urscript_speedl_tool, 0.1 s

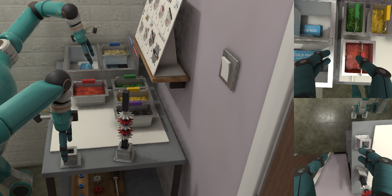R -225 641 751, 0 100 0, -19 0 98, 77, tips 0 -47 146, 12 46 147, -12 46 147. L -242 596 1358, 33 94 7, 19 0 -98, 63, tips 0 41 146, 12 -39 147, -12 -39 147. Base. Camera 1631, 3 51 86, 100 -5 0

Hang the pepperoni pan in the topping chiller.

speedl(in_tool([0.000, 0.000, 0.000, 0.00, 0.00, 0.00]), a=5) # right
rq_move(100) # right
set_thumb([0.000, 0.000, 0.000]) # right
set_index([0.000, 0.000, 0.000]) # right
set_middle([0.000, 0.000, 0.000]) # right
speedl(in_tool([-0.099, 0.189, 0.012, 0.00, 0.00, 0.00]), a=5) # left
rq_move(126) # left
set_thumb([0.000, 0.000, 0.000]) # left
set_index([0.000, 0.000, 0.000]) # left
set_middle([0.000, 0.000, 0.000]) # left
set_base([0.000, 0.000, 0.00])
